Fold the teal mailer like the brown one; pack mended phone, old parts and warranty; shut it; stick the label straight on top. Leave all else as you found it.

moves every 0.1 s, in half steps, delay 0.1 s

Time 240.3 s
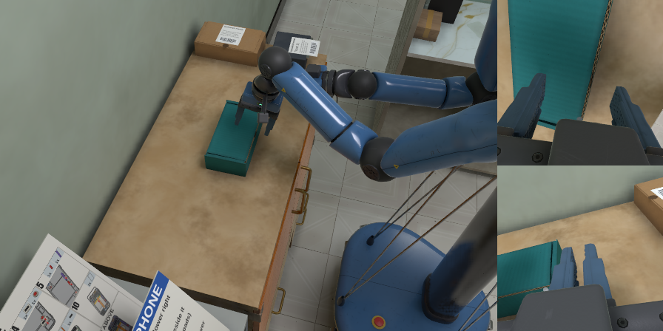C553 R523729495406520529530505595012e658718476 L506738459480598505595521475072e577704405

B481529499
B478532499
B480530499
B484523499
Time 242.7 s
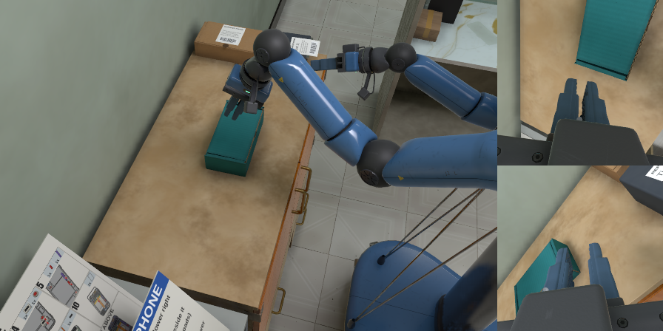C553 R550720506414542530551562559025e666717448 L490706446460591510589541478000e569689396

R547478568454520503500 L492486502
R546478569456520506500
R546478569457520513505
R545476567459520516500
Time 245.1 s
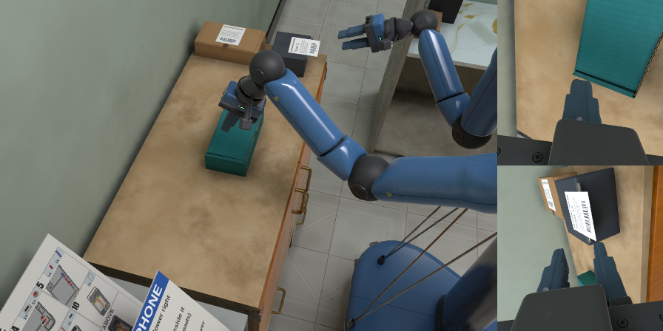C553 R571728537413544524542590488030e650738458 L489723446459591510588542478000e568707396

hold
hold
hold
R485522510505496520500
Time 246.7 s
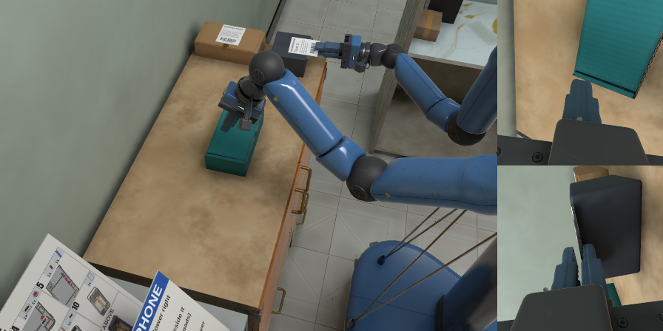C553 R555740545402505521505600499000e649738461 L489723446460591510588542478000e568707396

hold
R500500500
hold
hold
R505478497500500496500 L483522515501500502500
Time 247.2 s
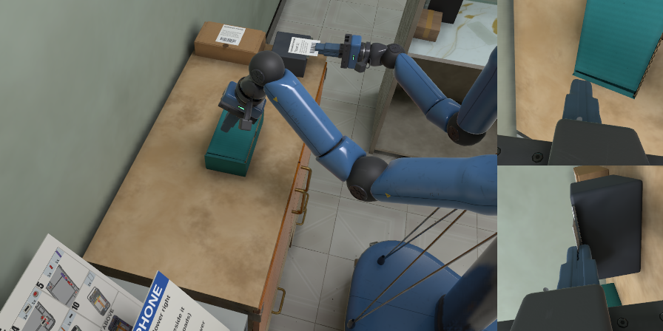C553 R555740545402505521505600499000e649738461 L489723446460591510588542478000e568707396

R504458491498500492500 L468542530
R491460469499500494500 L477530521
R470470445500500496500 L492508506
R453484428499502498500 L500500500
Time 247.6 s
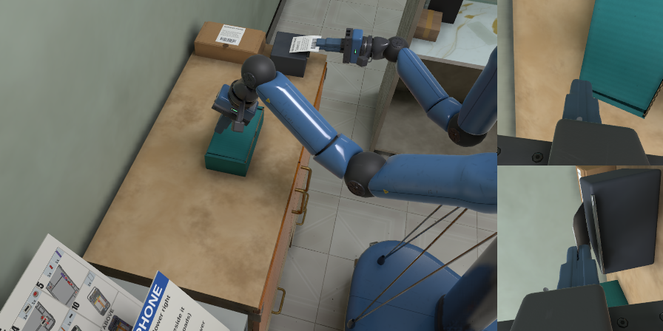C553 R553734540403510521510600498000e650738458 L484729451459591510588542478000e566704398

R444494419
R441500418
R442502420
R442500420500500500500
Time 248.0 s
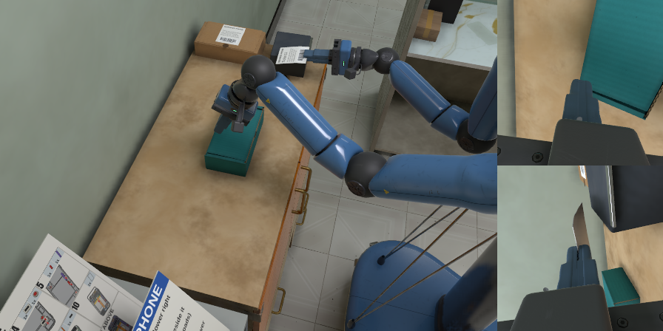C553 R540732522403511522510599498000e654738454 L484729450459591510588542478000e566704398

R441500418500502500500
R441502418
R441502418
R441500418500500500500
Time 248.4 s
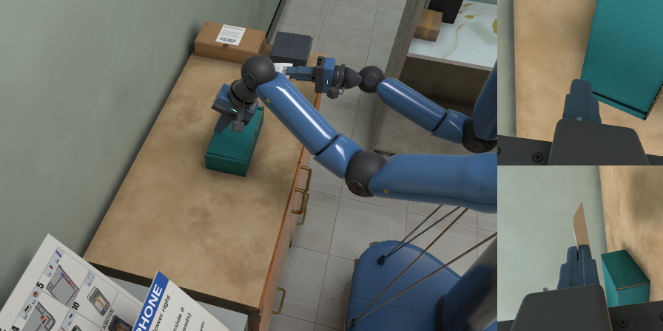C553 R527733504403510523510599498000e655738456 L484729450459591510588542478000e566704398

R441500418
R441500418
R441500418500502500500
R444504416
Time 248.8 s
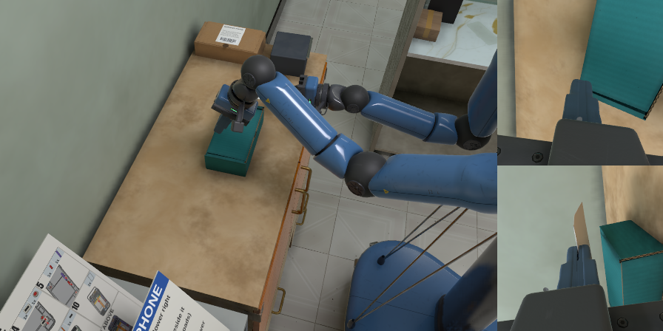C553 R514733485403510524510599498000e647738458 L484729450459591510588542478000e566704398

R451510415
R459518413
R467524416
R483516448
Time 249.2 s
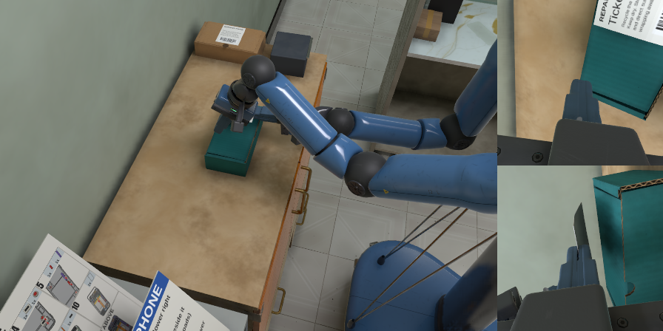C553 R503736466404510525510599498000e638737456 L484729450459591510588542478000e566704398

R496504484
hold
hold
hold
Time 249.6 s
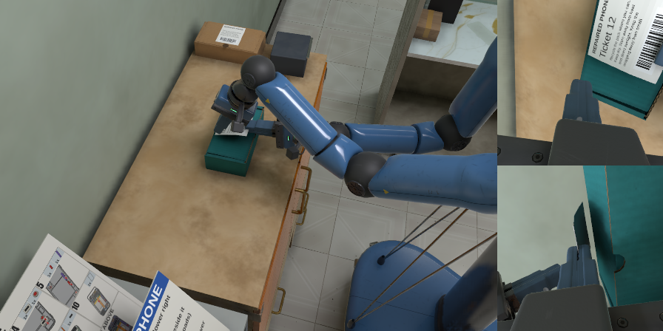C553 R502737461404510524510599498000e638737456 L484729450459591510588542478000e566704398

R500508500 L499520521
R500516500 L497542544
R500518500 L496548555
R500516500 L496544551
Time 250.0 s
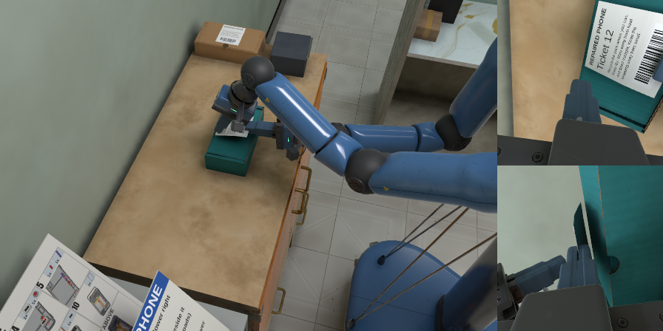C553 R502740461404510525510599498000e638737456 L483735457459591510588542478000e566701401

R502510499 L499536530
L500524509
L502522499
L501520497
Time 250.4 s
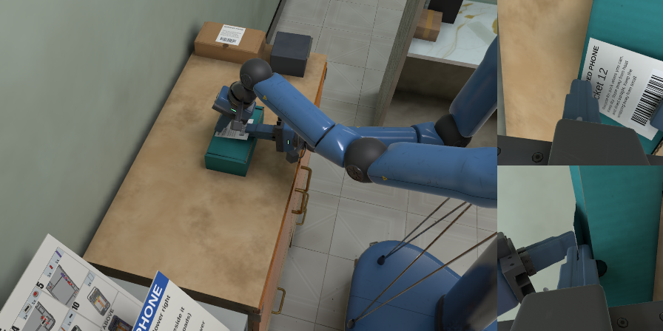C553 R502742461404510524510599498000e638737456 L483742462459591510588542478000e566700403

L502512499
R500498500500500500510 L500510500
R500496500500500500509
R504494500
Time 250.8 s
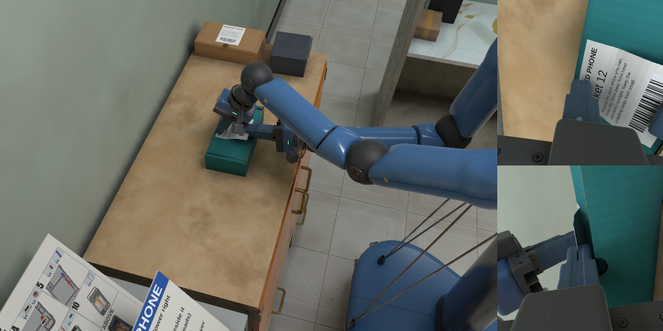C553 R502741461404510524510599498000e638737456 L483743462458590511588543478000e567700403

R524494495
R544496494499500498500
R553494512497500495500
R553490534496500488500 L500508500
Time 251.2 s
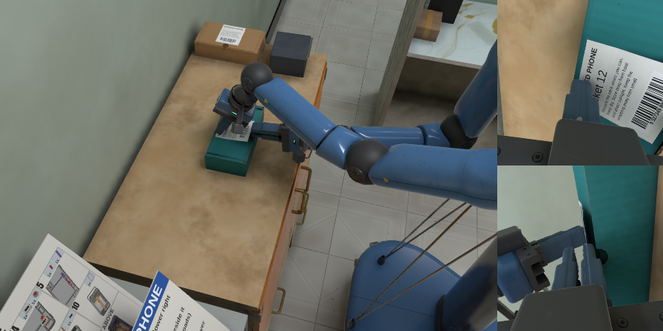C553 R509740461404512524511599497009e646738457 L483743462458590511588543478000e567700403

R549488558495502480500 L500494500
R546486573495502476500 L501480502
R547482581494500474500 L506478521
R549480580494498474500 L516490546
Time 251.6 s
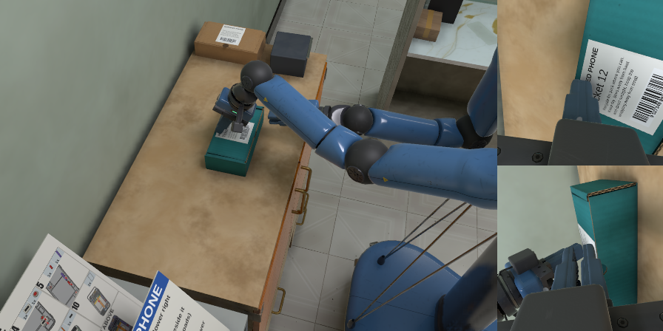C553 R520737475407527524526596493009e653738457 L483741463459591510588542478000e566699404

R533486553496498482500 L513512540
R512494519 L506528517
R499500503 L501526502
hold
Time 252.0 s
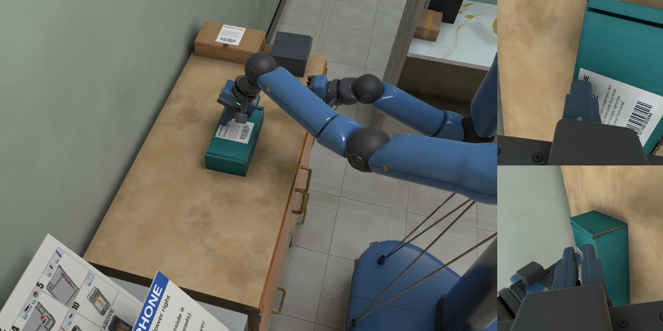C553 R526734484410537522536593491009e653738457 L486743470458590510588543478000e567696407

L499498498
L501482497
L523478493
R502498499 L551490486
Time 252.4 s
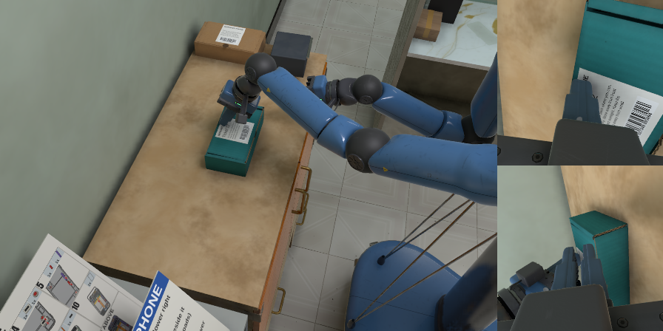C553 R525735484410538523536593491009e653738457 L486741469459590510588543478000e568698407

L545514487
L520530495
L503526501
L498512501
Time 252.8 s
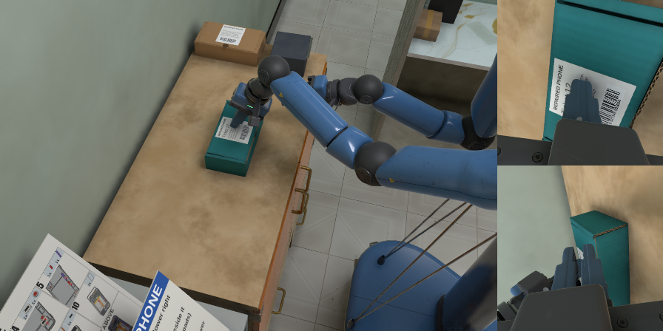C553 R526734484410537523536593491009e653738457 L494744467458590511588543478000e572704405

L498498501
L497482499
L493476477
L488488450
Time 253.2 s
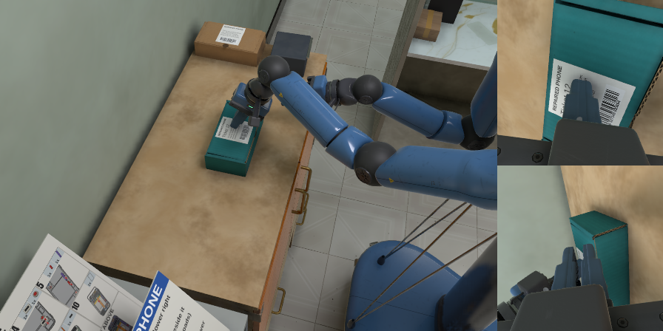C553 R525735484410538523536593491009e653738457 L493741467459591510588542478000e572705404

L492512457
L496528482
L499526498
hold
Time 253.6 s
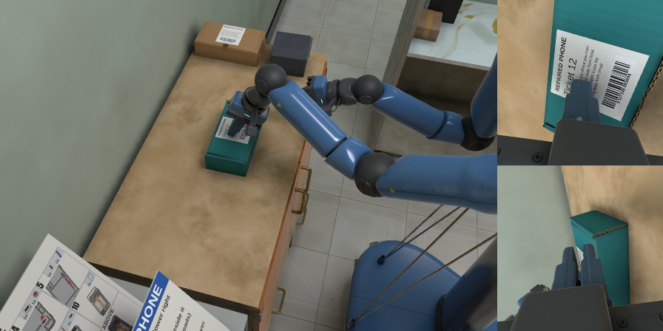C553 R526734483410537523536593491009e653738457 L491744460459590511588543478000e572708400

L501498502
L503482501
L522478496
L550490488
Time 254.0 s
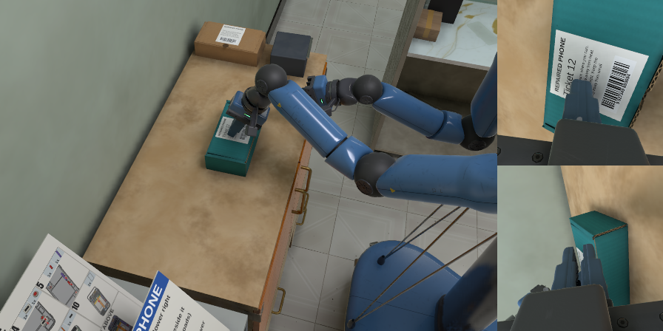C553 R525735484410538523536593491009e653738457 L492742460459591510588543478000e573709400

L546514488
L520530495
L502526499
hold
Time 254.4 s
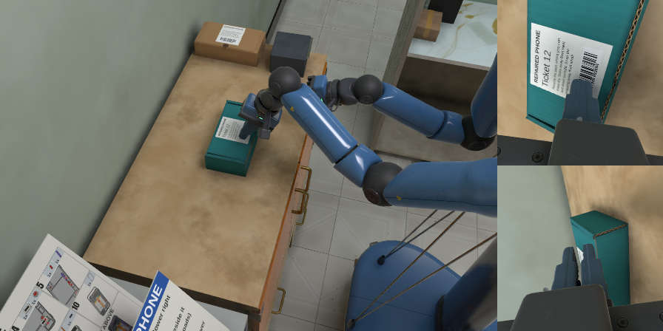C553 R526734484410537523536593491009e653738457 L499744458458590511588543478000e578714398

L498498501
L499480503
L504476522
L513488547
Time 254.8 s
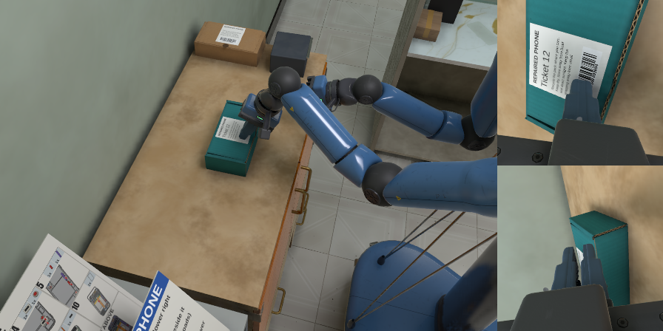C553 R525735484410538523536593491009e653738457 L499742459459591511588543478000e577712399

L512512541
L504528518
L501526502
L499512498500500500500
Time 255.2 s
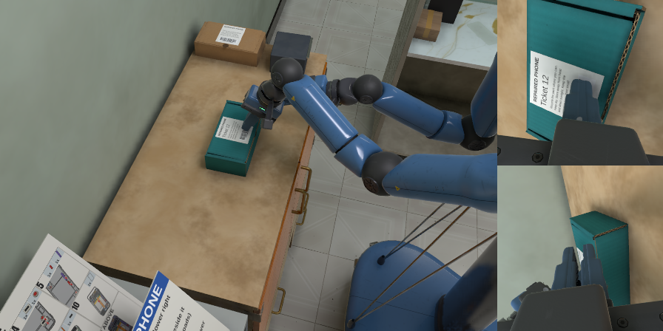C553 R526735484410537523536593491009e653738457 L501744466458590510588543478000e578710402

L501498497
L501482497
L499478498
L500486500
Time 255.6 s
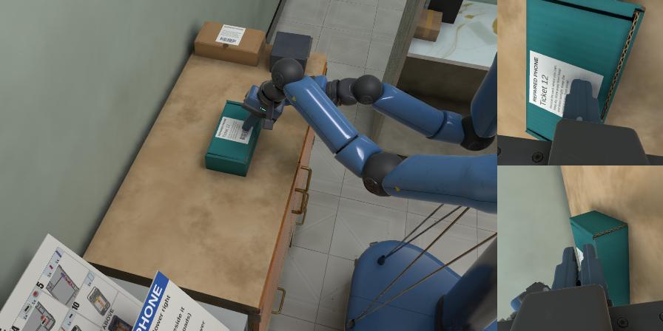C553 R525735484410538523536593491009e653738457 L501742466459590510588543478000e577710402

hold
hold
hold
hold
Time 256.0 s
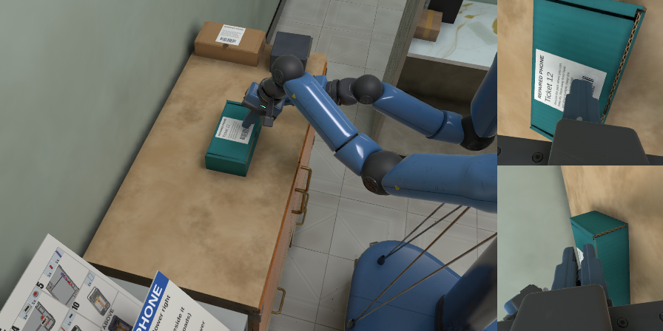C553 R526735484410537523536593491009e653738457 L501741465459590510588543478000e577710403

R500492500500500500517 L499476458500500500520
R500484500500500500534 L498452416500500500540
R501480497 L499446400
R501480497500500500540 L501446399500500500540
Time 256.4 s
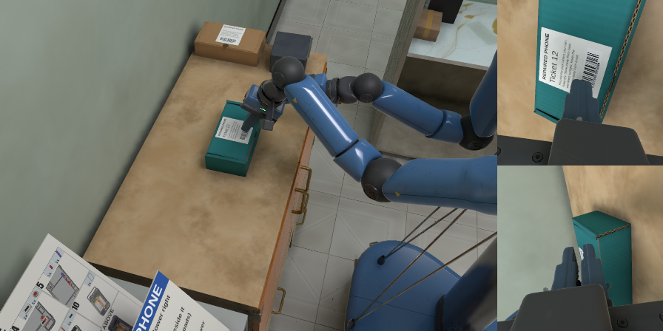C553 R526733484410537523536593491018e652738457 L501734454459590510588543478000e577715396

R500480500500500500535 L500446402500500500540
R501482502 L500450411498500501540
R500490500 L502470445497500499534
L500490482
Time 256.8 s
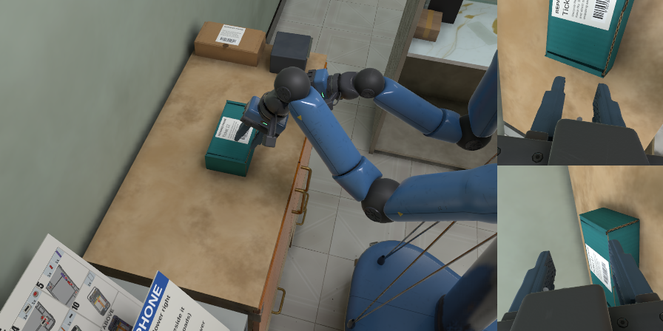C553 R526729484410537523536593491060e651738457 L501723434458590511587543478048e576718388

hold
hold
hold
hold
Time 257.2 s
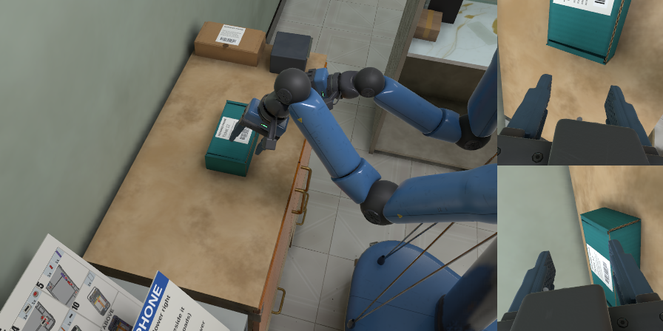C553 R526729484410537523536593491060e651738458 L501723433459591510588542478060e576718389

hold
hold
hold
hold
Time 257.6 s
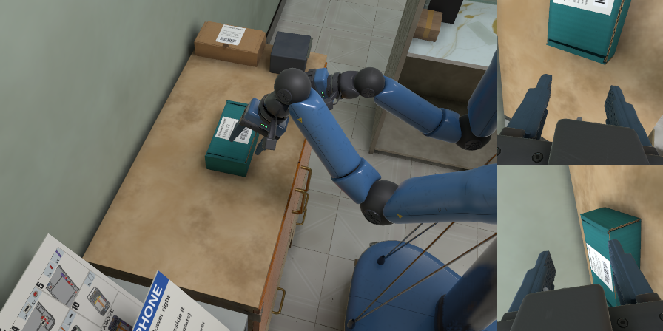C553 R526729484410537523536593491060e651738457 L501723433459591510588542478060e576718389

hold
hold
hold
hold
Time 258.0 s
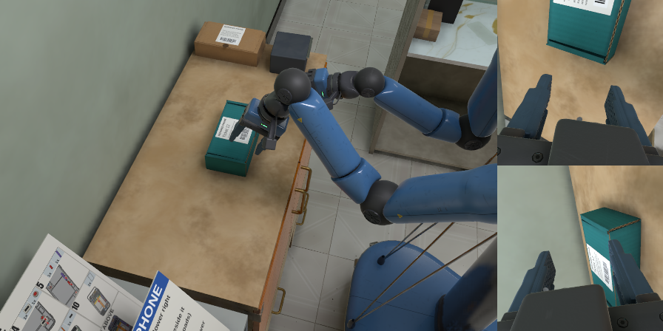C553 R526729484410537523536593491060e651738457 L501723433459591510588542478060e576718389

done
